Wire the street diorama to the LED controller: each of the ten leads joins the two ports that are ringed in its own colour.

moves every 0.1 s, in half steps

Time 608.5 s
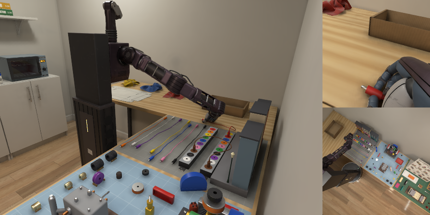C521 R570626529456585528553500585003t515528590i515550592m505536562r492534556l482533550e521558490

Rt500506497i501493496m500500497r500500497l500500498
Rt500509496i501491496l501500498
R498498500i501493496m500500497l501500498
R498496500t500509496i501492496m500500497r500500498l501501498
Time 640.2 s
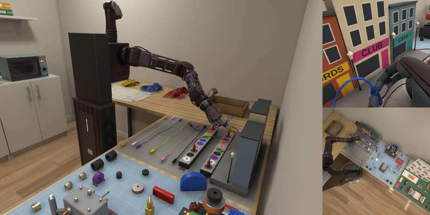C521 R580599462573569498497500400002t515529590i516549592m506538553r492537547l482535542e537551550

R516558501499512484500
R508550500500506492500t502508497
R504536500
R502524500i501493496
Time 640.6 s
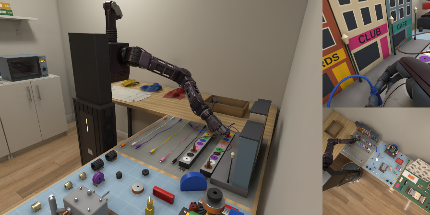C521 R583610462577563493491500400002t516529591i516549592m506538553r492537547l482535542e534561549

R500512500t501508496
hold
hold
hold
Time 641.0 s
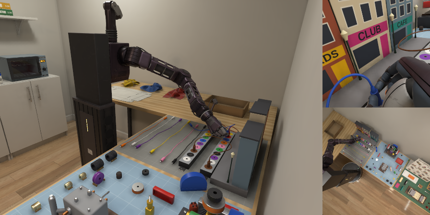C521 R584611462577563493491500400002t516529591i515549592m506538553r492537547l482535542e533562549

hold
hold
R496496500
hold
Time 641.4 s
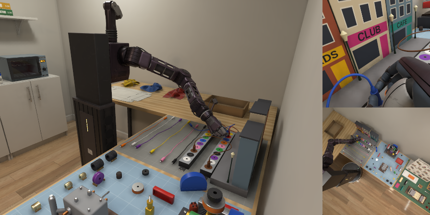C521 R583611461577563493491500400002t516529591i515549592m506538553r492537547l482535542e534562549

hold
hold
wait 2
R502502500494500500500
R506506500490500500500
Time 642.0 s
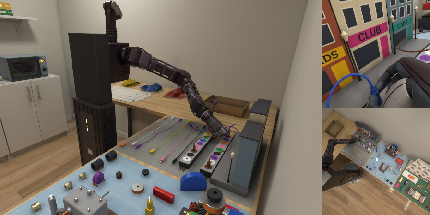C521 R584611461577563491491498400002t516529591i515549592m506538553r492537547l482535542e533563549

R504508502492502500500
R500508502
hold
hold
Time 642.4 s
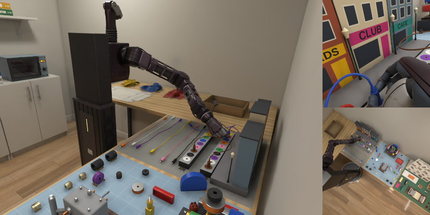C521 R584613461577563489490495401002t516529591i515549592m506538553r492537547l482535542e532566549

Rt499508496
hold
hold
hold
